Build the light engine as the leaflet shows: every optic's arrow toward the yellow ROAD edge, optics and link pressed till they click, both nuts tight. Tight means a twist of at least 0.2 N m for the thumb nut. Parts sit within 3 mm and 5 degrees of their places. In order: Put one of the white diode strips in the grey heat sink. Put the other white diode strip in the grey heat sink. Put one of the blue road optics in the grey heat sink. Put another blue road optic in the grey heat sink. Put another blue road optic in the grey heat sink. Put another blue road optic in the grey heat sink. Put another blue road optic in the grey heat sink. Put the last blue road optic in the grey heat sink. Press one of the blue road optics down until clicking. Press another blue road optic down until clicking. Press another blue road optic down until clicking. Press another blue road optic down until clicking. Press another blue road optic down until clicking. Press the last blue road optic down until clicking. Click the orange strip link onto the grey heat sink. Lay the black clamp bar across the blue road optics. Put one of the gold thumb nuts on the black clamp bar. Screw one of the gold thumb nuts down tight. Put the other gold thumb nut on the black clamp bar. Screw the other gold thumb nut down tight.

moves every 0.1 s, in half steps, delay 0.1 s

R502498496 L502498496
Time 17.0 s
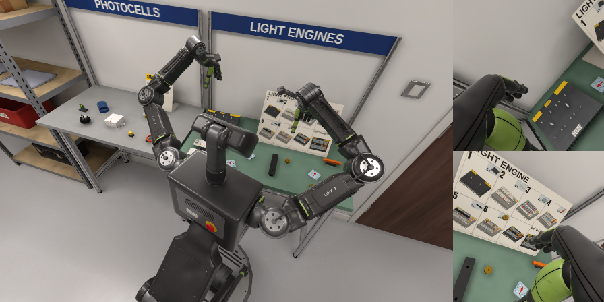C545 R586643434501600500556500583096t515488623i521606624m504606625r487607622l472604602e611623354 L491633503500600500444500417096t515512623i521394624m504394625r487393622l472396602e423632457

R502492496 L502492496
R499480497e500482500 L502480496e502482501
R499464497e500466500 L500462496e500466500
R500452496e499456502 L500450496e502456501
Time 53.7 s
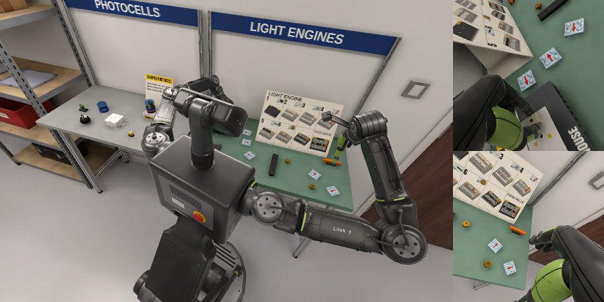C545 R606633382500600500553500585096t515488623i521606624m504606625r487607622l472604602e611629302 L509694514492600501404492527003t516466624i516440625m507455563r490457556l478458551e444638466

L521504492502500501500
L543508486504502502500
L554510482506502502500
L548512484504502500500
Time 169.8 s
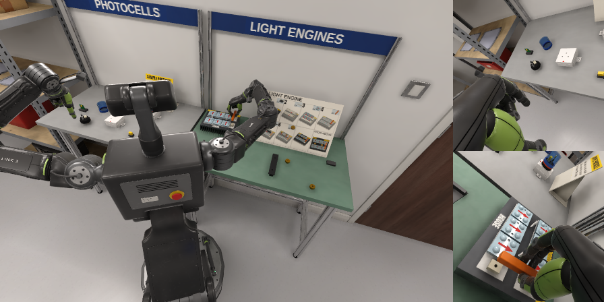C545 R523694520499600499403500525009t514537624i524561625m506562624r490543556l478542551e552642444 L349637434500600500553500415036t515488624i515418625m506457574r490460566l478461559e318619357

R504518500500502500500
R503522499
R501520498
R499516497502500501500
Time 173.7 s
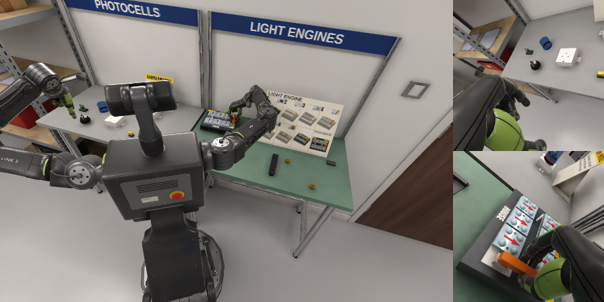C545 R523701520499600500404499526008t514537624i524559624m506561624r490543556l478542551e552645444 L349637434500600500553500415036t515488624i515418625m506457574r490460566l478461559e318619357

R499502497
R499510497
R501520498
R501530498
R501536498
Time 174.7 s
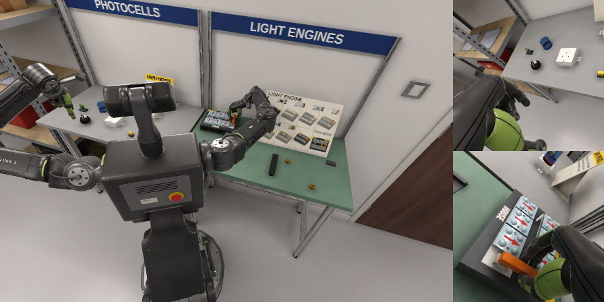C545 R523701520498600501404498527008t514537624i524559624m506560623r490543556l478542551e552646444 L349636433500600500553500415036t515488624i515418625m506457574r490460566l478461559e318619357

R501498498e502490501
R501492498
R501490498
hold
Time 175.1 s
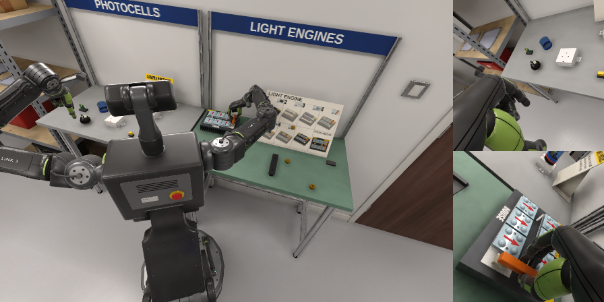C545 R523701520499600499403499526008t514537624i524559624m506561624r490543556l478542551e552645444 L349637435500600500553500415036t515488624i515418625m506457574r490460566l478461559e318619357

hold
hold
R499494497
hold
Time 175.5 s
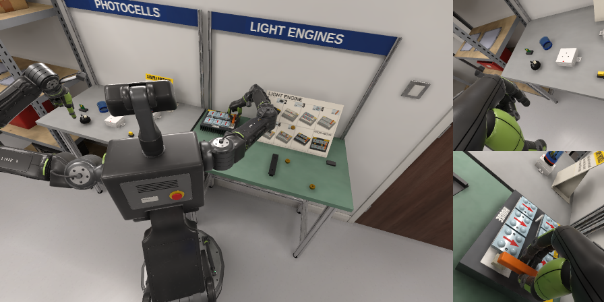C545 R523700520499600500403499526008t514537624i524559624m506561624r490543556l478542551e552644444 L349637434500600500553500415036t515488624i515418625m506457574r490460566l478461559e318619357

R501502498
R501508498
R499508497
hold
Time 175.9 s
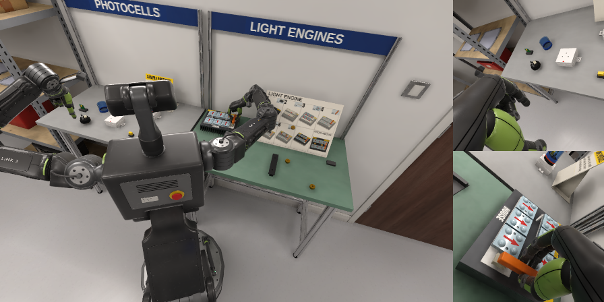C545 R523701520499600499403499526008t514537624i524559624m506561624r490543556l478542551e552645444 L349637434500600500553500415036t515488624i515418625m506457574r490460566l478461559e318619357

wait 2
R501502498
R501512498
R499522497
R501532498
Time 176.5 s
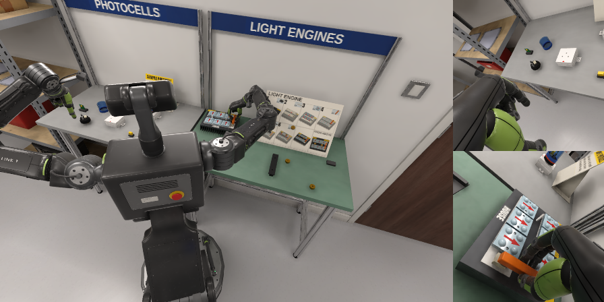C545 R523701520499600500404499526008t514537624i524559624m506560624r490543556l478542551e552645444 L349637434500600500553500415036t515488624i515418625m506457574r490460566l478461559e318619357

R501542498
R501542498
hold
hold
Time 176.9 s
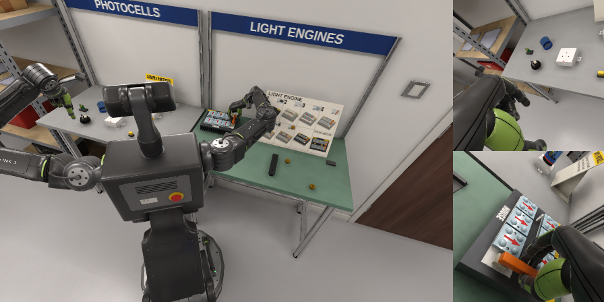C545 R523701520498600501404498527008t513537624i524558624m506560623r490543556l478542551e552646444 L349636433500600500553500415036t515488624i515418625m506457574r490460566l478461559e318619357

R503524497
R503506497
R503498499
R501492498
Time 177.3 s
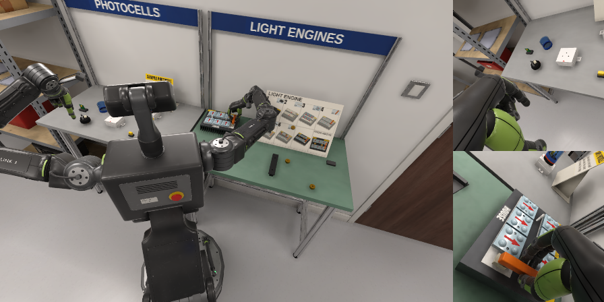C545 R523701520499600500403499526008t514537624i524559624m506560624r490543556l478542551e552646444 L349637434500600500553500415036t515488624i515418625m506457574r490460566l478461559e318619357

hold
R500492496
hold
hold
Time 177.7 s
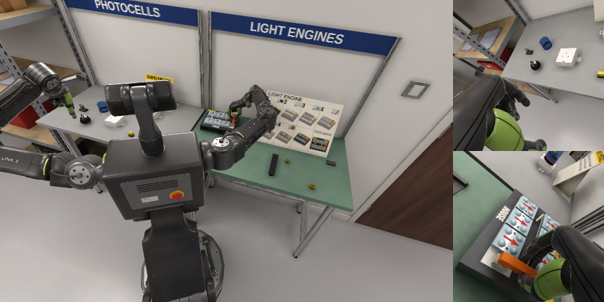C545 R523701520499600499403499526008t514537624i524559624m506560624r490543556l478542551e552645444 L349637435500600500553500415036t515488624i515418625m506457574r490460566l478461559e318619357

R501494498
R501492498
R499498497
R499508497
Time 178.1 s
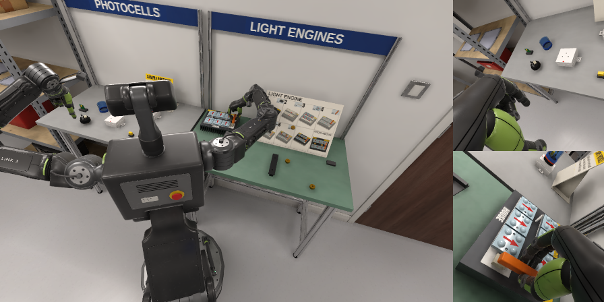C545 R523700520499600500403499526008t514537624i524559624m506560624r490543556l478542551e552645444 L349637435500600500553500415036t515488624i515418625m506457574r490460566l478461559e318619357

R501508498
hold
R499500497
hold
hold
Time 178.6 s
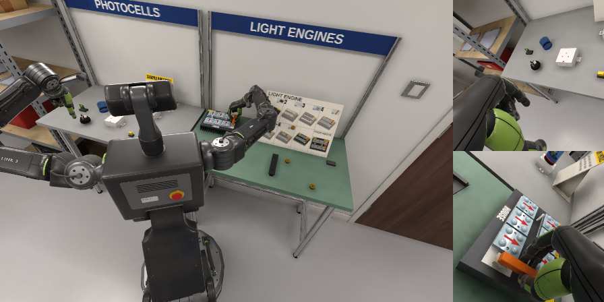C545 R523701520499600500404499526008t514537624i524559624m506560624r490543556l478542551e552646444 L349637434500600500553500415036t515488624i515418625m506457574r490460566l478461559e318619357

R501496498
R499494497
R498494499501506498500
R496494500501510498500
R498496499501508498500
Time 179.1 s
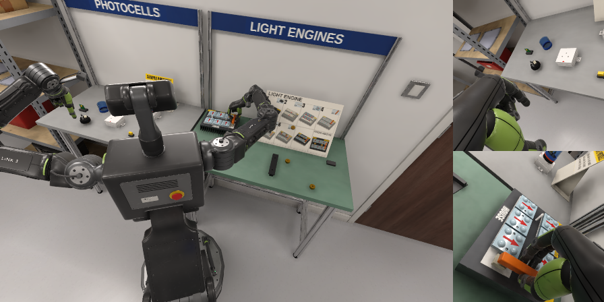C545 R522700520500600500405500530008t514537624i524559624m506560624r490543556l478542551e553645443 L349637435500600500553500415036t515488624i515418625m506457574r490460566l478461559e318619357

hold
hold
R498496499
hold
hold
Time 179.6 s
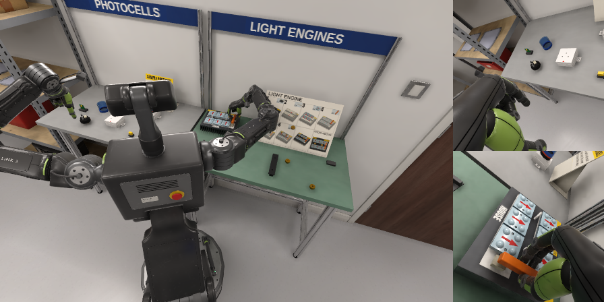C545 R522700520501600500405501531008t514537624i524559624m506560624r490543556l478542551e553645443 L349637434500600500553500415036t515488624i515418625m506457574r490460566l478461559e318619357

R501498498502502501500
R500498496
R500500496505500498500e508492491
R498500495508500497500
